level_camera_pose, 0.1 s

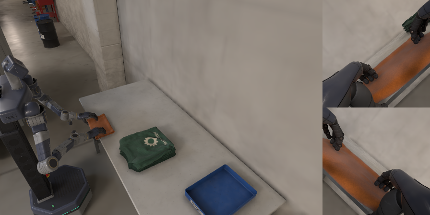R -509 1230 1311, 39 83 40, 57 -56 60, 76, tips 15 -4 125, 21 86 125, 4 87 125, -13 85 121, -27 86 109. L -610 1229 1480, 54 83 15, -79 56 -23, 63, tips 15 -8 125, 21 -85 125, 4 -86 125, -13 -85 122, -27 -83 111. Base. Camera 1231, 0 59 81, 100 1 0
R373807578539583540557444560076t500500500i500500500m500500500r500500500l500500500 L347807620554583515421556477063t500500500i500500500m500500500r500500500l500500500 B500500500

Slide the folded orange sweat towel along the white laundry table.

R373808578539583540558445560031t501536499i500482499m500491499r500497500l500498500 L347807620554583515421556477028t501473497i500515499m500508499r500506500l499502498
